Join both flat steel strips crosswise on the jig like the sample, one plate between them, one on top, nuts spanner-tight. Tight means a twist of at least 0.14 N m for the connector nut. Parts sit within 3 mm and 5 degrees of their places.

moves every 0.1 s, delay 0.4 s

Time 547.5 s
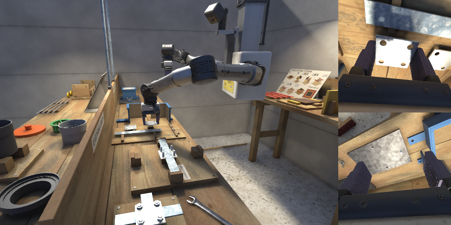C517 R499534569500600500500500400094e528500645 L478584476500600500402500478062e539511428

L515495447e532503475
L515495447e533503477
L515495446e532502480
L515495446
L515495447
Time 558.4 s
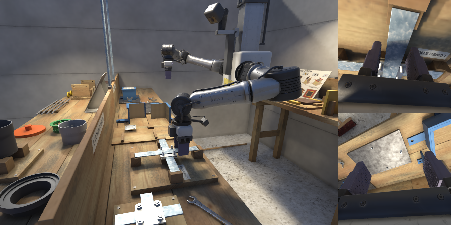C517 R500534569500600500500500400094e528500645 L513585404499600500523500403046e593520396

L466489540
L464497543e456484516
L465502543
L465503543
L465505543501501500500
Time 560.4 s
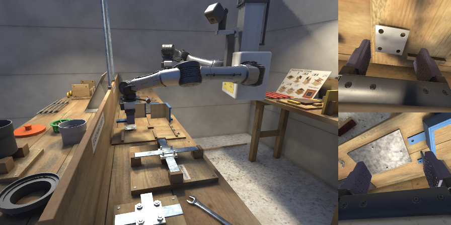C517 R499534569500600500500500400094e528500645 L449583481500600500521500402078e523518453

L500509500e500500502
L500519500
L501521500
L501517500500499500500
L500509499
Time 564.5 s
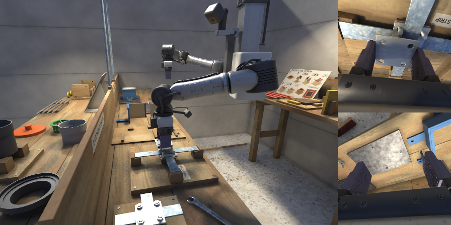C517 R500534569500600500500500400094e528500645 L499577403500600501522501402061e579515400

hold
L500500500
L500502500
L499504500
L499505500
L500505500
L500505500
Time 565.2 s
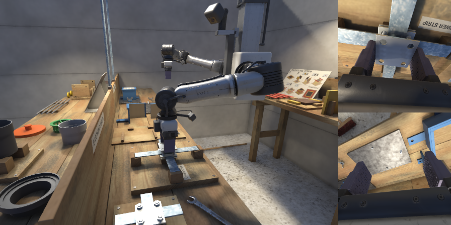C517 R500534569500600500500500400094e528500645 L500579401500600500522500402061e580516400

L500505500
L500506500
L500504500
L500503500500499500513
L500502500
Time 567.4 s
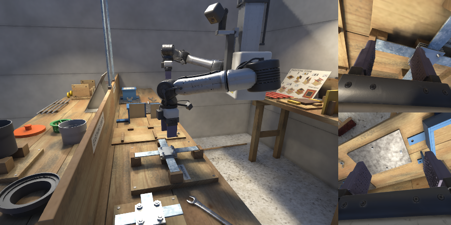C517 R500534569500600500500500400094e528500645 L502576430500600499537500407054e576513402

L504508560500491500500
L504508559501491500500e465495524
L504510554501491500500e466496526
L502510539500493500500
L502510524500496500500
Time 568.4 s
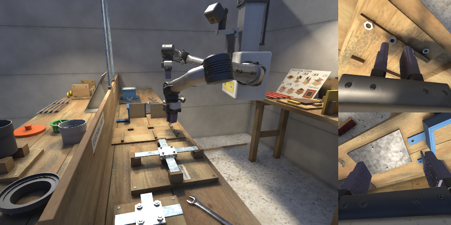C517 R499534569500600500500500400094e528500645 L505585485500600499563499423024e546510421

L500516500
L500517500500501500500
L500513500
L500507500
hold
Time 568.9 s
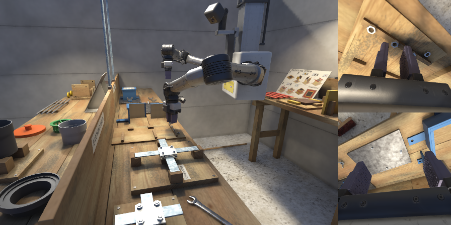C517 R499534569500600500500500400094e528500645 L505587485500600500563500422024e546512421

hold
L500500500500500500485
hold
hold
hold
hold
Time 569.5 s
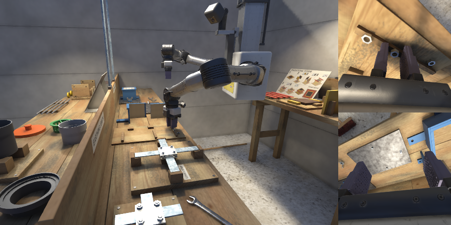C517 R500534569500600500500500400094e528500645 L505592485500600500562500422024e545514421

hold
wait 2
L500491495
L499482487500499500500
L497480471500497500500e520489484
L495483456500495500500
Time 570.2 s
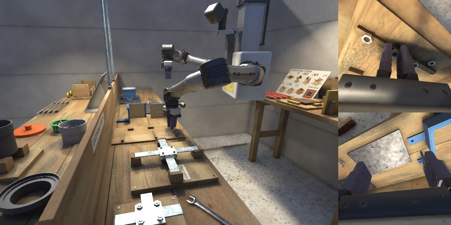C517 R500534569500600500500500400094e528500645 L505592485500600500562500422013e545514421

L495487447500494500500
L495491445500494500500
L494493445499494500500
L494494445499494500500e526501485
L494495444500494500500e523501488
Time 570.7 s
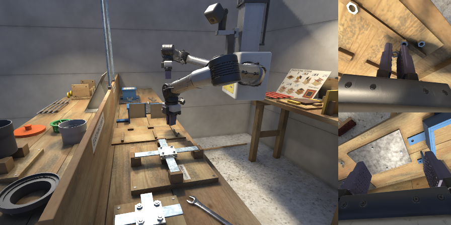C517 R499534569500600500500500400094e528500645 L503583470500600501566501425013e558511411

L494495444500494500500e522504489
L495495444499494500500e517504492
L495494444499494500500
L494494444500494500500
L494495445500494500500
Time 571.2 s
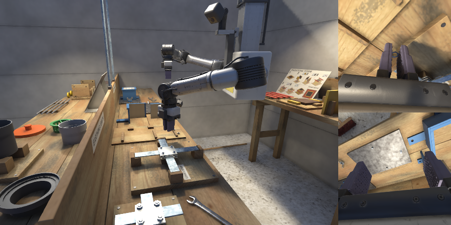C517 R499534569500600500500500400094e528500645 L501580440500600501575501433013e572513403

L494497447499494500500
L494498451499494500500
L496501465499496500500
L497504479499498500500e496498502
L498504491
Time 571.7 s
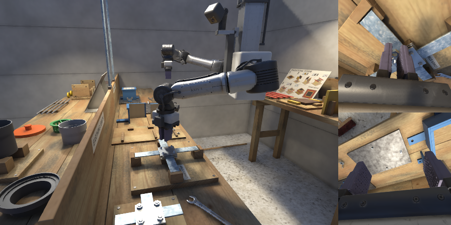C517 R500534569500600500500500400094e528500645 L498577409500600501582500442013e578515401

hold
hold
hold
L500504500
L500507500
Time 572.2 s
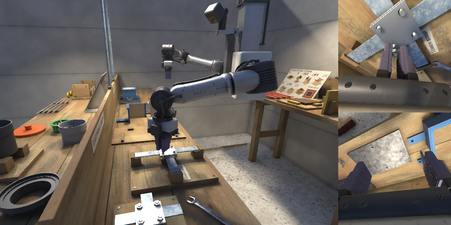C517 R500534569500600500500500400094e528500645 L496578395500600500585500447013e576515401

L500508500
L500506500500503500500
L500503500500521500500
L499501500500541500500
L499501500500550500500
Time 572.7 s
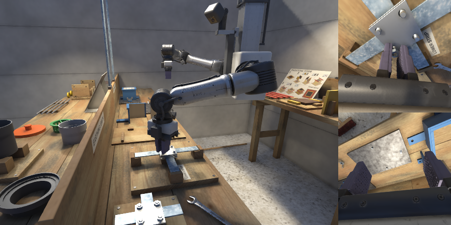C517 R500534569500600500500500400094e528500645 L496580395500600500585500447013e576516401

L499501500500552500500e500498501
L499501500500552500500
L499501500500552500500
L499501500500552501500
L499501500500552501500e499499500
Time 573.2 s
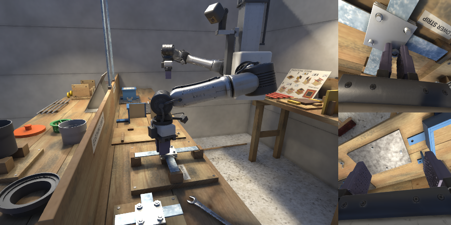C517 R500534569500600500500500400094e528500645 L496581395500600500530500404013e576516401

L500501500500552500500
L500501500500552500500
L500501500500552500500
L500501500500549500500
L500501500500530500500
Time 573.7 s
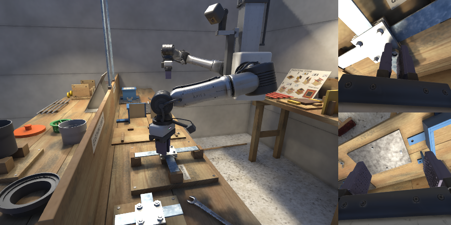C517 R500534569500600500500500400094e528500645 L496581395500600500437500422013e576516401

L499501500500511500500
hold
hold
L500500500
hold
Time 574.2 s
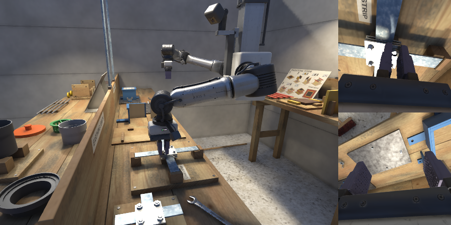C517 R500534569500600500500500400094e528500645 L497581395500600500403500478013e576518401

hold
hold
L500500500500500500510
L500500500500500500508
hold
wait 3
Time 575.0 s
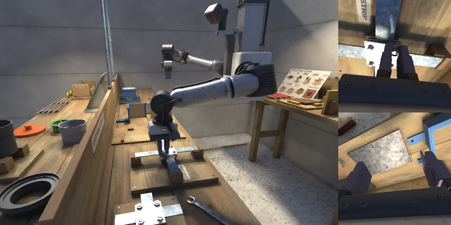C517 R500534569500600500500500400094e528500645 L497581395500600500402500478013e576518401

L499500500
L496501502
L492503503
L495503492
L501501478
L507499480
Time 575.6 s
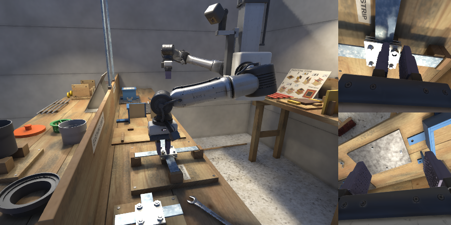C517 R500534569500600500500500400094e528500645 L496581395500600500402500478021e575518401

L512498493
L507499515
L498501537
L489501534
L487502513
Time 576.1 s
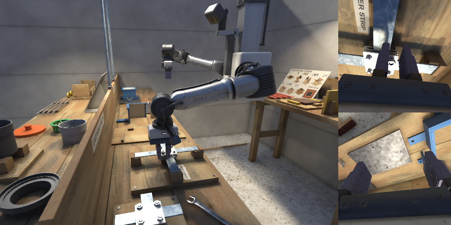C517 R499534569500600500500500400094e528500645 L498582390500600500402500478021e578519400

L493500484e491498504
L503498462e501499500
L510498466e510501496
L513498487499500501500e516500494
L507499516
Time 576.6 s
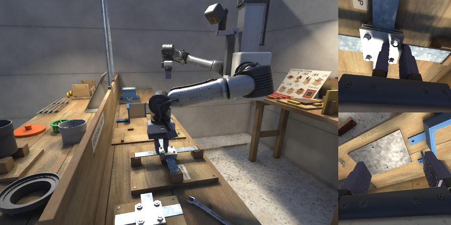C517 R500534569500600500500500400094e528500645 L495582398501600501403501478024e574518402

L497501538
L489502533
L487502513
L493501484
L503499462
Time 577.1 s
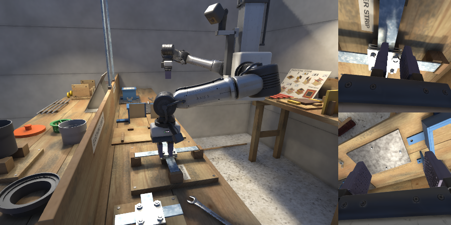C517 R499534568500600500500500400094e528500645 L497581396499600499403499477022e578518400

L510498466
L512498487
L507499516
L498501538
L490502532e488495505
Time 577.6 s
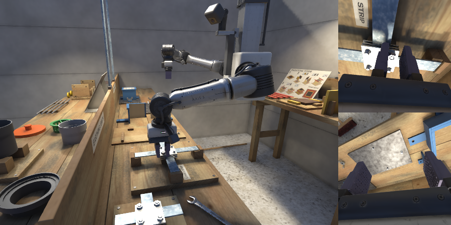C517 R500534569500600500500500400094e528500645 L497582390500600500403500477021e576519401

L487502513
L493500484
L503499462
L511498466
L512498487
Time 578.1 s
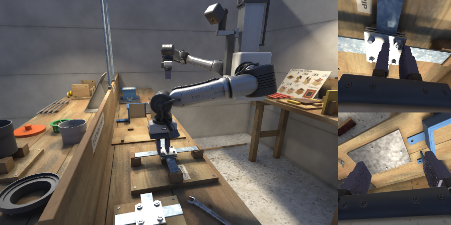C517 R500534569500600500500500400094e528500645 L495582400500600500403500478021e574517402

L506500516
L497501538
L490501533
L487502513
L493501484e491498504
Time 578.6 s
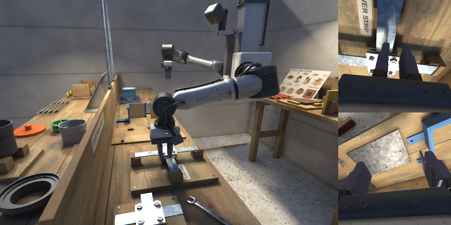C517 R499534568500600500500500400094e528500644 L498581392500600500403499477023e578519400

L503499462e500498500
L511498462
L513497481
L507499514
L497502539
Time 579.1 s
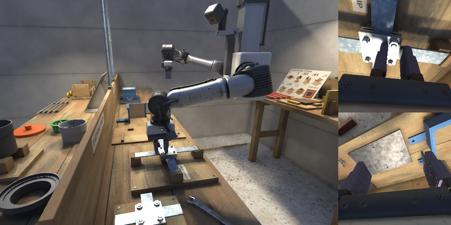C517 R500534570500600500499500400094e528500645 L496582395501600501403501477022e574518402

L489502536
L488502511
L493500481
L503499461
L510498466
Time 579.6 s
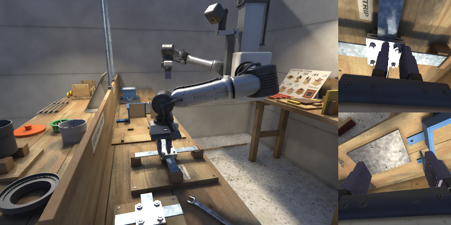C517 R499534569500600500500500400094e528500645 L496582400500600500403500478021e576518401

L513497484
L506499506
L495502519e496497502
L492502517e491494504
L496500507e496498501
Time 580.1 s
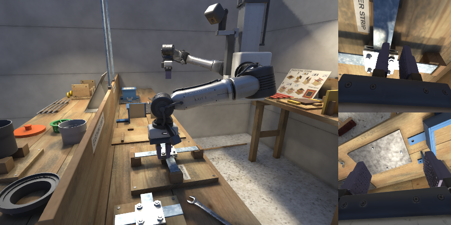C517 R499534568500600500500500400094e528500645 L498581389500600500403500477021e578519400

L500499500e501502500
hold
hold
hold
hold
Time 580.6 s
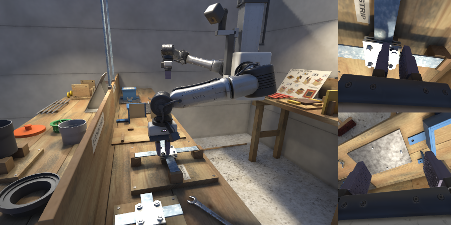C517 R499534569500600500500500400094e528500645 L497582395500600500403500477021e576518401

L504500497
L508500498
L504500511
L498500522
L492502518
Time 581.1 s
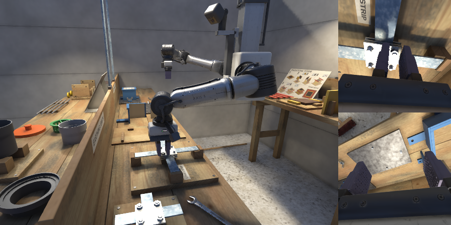C517 R499534569500600500500500400094e528500645 L497582394500600500403500478021e577518401

L489502502
L494500478
L504499462e502498500
L511498469e511500495
L513497490e516501494
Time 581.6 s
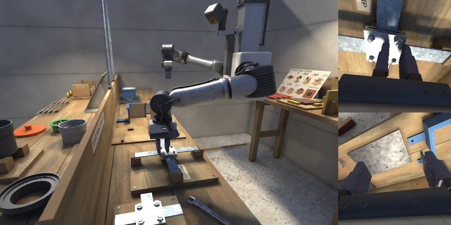C517 R500534569500600500500500400094e528500645 L495582400500600500403500478021e574518402

L506500520
L495502539
L487502535
L487502514
L496500491
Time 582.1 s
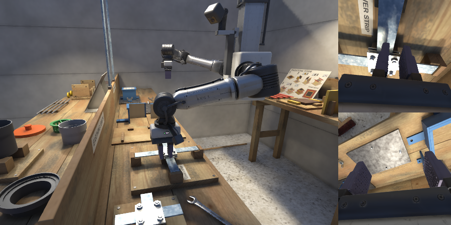C517 R499534568500600500500500400094e528500645 L499581391499600499403499476024e579518400

L507498479
L509498479
L508499480
hold
hold
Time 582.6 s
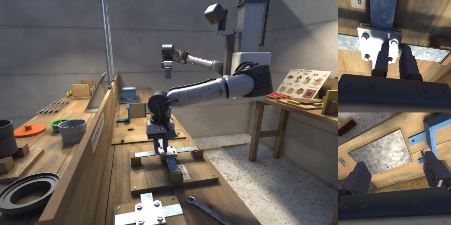C517 R499534570500600500499500400094e528500645 L494582400499600502402500478020e574518402

hold
hold
L500499498
L499499500
hold
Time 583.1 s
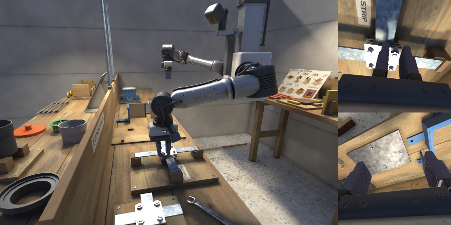C517 R499534569500600500500500400094e528500645 L496582395500600500403500478021e576518401

hold
hold
hold
L500500500500493500500
L500500500500488500488
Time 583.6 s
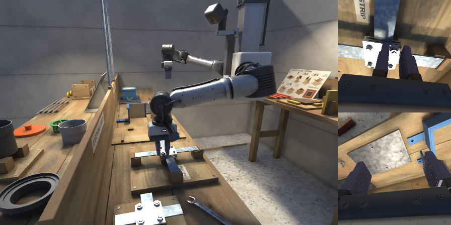C517 R499534569500600500500500400094e528500645 L496582395500600500403500478021e576518401

L500500500500492500500
L500500500500497500500
hold
hold
hold
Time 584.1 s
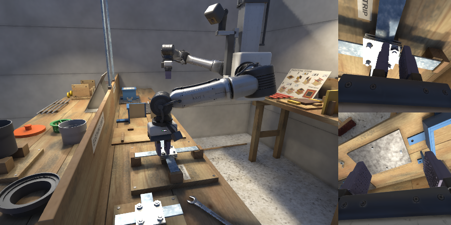C517 R500534569500600500500500400094e528500645 L496582395500600500406500467021e576518401

L499500500500503500500
L499500500500518500500
L499500499500533500500e500497501
L499500499500540501500
L499500499500539501504
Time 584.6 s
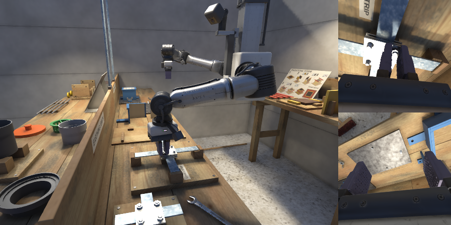C517 R500534569500600500500500400094e528500645 L496582395500600500405500468013e576518401

L498500500500525500500
L498500501500510500500
hold
hold
hold
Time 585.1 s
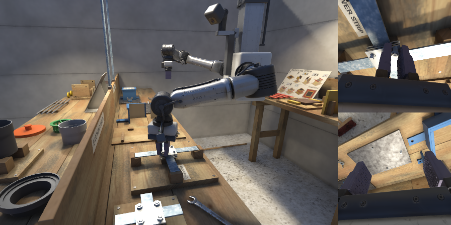C517 R500534569500600500500500400094e528500645 L497582395501600500403501526014e576518401

hold
L499500500500500500500
hold
hold
hold
L500500500
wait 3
L500500500500500500510
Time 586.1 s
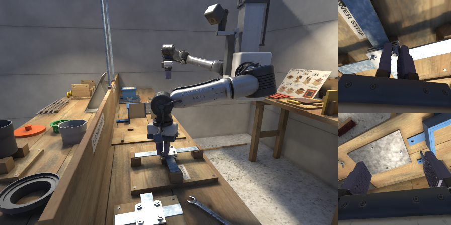C517 R500534569500600500500500400094e528500645 L497582395501600500404501528014e576518401

L500500500500500500507
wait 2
L500498501500499500500
L500490506500495500500
L500483515500488501503
L503486532500474500500
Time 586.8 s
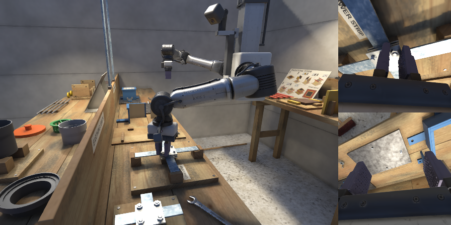C517 R500534569500600500500500400094e528500645 L497582395500600500404501528024e576518401

L507493547500462500500
L508499553500457500500
L508503554501456500500e498497501
L508505554501456500500e493495503
L508506553500456499500
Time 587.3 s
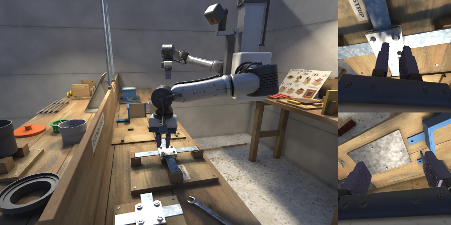C517 R500534569500600500500500400094e528500645 L497576405500600500400500500024e578517400

L508507554501455499500
L508506554501455500500
L508506554500456500500e479495510
L508507553500456500500e475495513
L507507552501456500500e472497516
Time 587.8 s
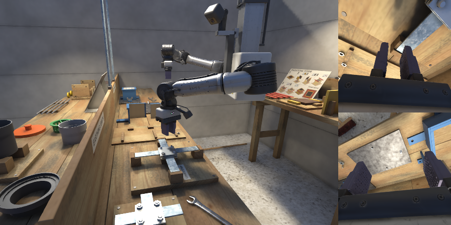C517 R500534569500600500500500400094e528500645 L502578435500600499433500425024e574516402

L507508551501458500500e472498517
L506509540501467500500
L504509525501478500500
L502506512500488500500
hold
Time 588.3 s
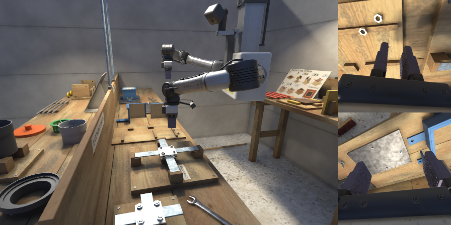C517 R500534569500600500500500400094e528500645 L506582464500600500511500401024e560514410

hold
hold
hold
hold
L501500498
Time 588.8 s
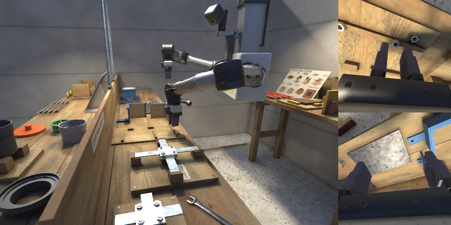C517 R500534569500600500500500400094e528501644 L507585474500600500538500408024e555515413

hold
hold
hold
L500507500501498500500
L501515500501496500500
L501517500500497500500
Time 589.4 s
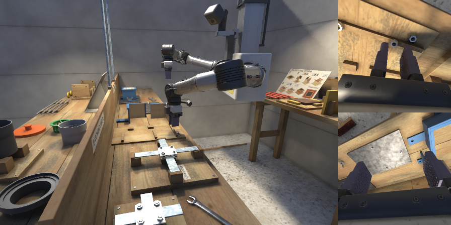C517 R500534569500600500500500400094e528501644 L508585473500600500538500408024e556515412

L500514501
L500508500500499500500
hold
hold
L500500500500500500485
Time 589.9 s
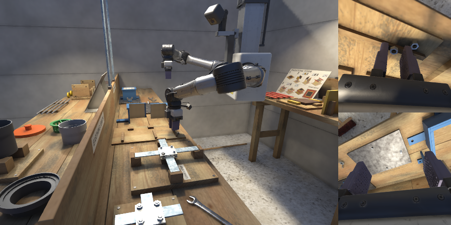C517 R500534569500600500500500400094e528501644 L508591474500600500542500409024e555518413

hold
hold
hold
hold
hold
hold
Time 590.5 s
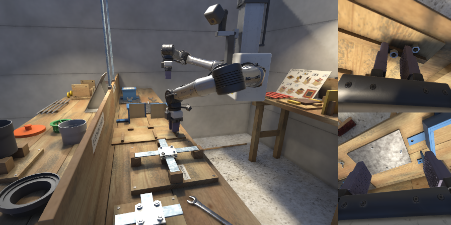C517 R500534569500600500500500400094e528501644 L508592474500600500543500410023e555518413

L500499500500500500496
hold
L500500500
hold
hold
hold
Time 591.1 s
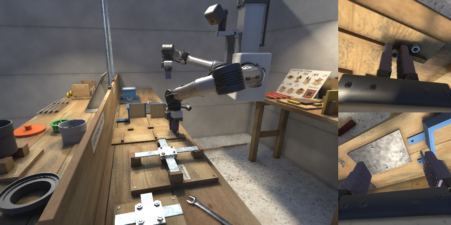C517 R500534569500600500500500400094e528501644 L508592474500600500543500410013e555518413

L499490495500499500500
L497480486500497500500
L493478469500493500500e520491487
L490481454500489500500e526493484
L489486445500487500500e528498484
L489491443499486500500e526501486
L489492443499486500500
